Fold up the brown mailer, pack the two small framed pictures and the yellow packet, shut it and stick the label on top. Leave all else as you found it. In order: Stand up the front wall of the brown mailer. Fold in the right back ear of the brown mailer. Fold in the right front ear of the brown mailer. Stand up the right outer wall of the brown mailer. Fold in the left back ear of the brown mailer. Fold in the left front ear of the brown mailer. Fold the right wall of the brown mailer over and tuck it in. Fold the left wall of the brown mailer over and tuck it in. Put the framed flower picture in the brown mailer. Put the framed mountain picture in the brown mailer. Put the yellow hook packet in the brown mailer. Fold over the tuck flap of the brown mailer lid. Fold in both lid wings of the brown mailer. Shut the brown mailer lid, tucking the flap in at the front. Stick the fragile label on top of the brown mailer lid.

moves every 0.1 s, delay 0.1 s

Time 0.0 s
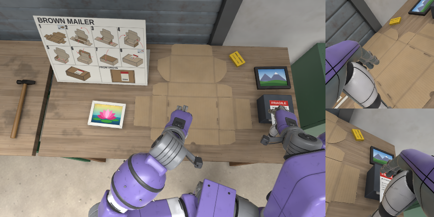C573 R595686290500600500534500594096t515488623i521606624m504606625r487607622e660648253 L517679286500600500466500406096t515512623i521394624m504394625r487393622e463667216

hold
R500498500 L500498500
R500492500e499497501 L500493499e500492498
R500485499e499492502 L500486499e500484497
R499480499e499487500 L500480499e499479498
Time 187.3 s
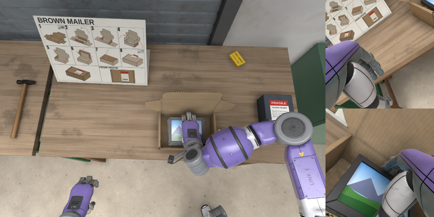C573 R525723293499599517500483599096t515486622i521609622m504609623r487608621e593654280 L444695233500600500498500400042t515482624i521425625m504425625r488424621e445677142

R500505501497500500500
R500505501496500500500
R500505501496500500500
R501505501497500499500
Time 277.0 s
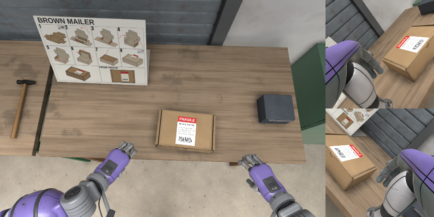C573 R572689252492597523466476591050t515514624i521579626m504580626r488580622e617666155 L472689261513597521449524417050t515486624i521421625m504421625r488420622e383663206

hold
hold
hold
hold
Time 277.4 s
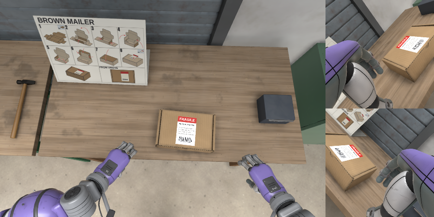C573 R572689252492597523466476591050t515514624i521579626m504580626r488580622e617666155 L472689261513597521449524417050t515486624i521421625m504421625r488420622e383663206

done
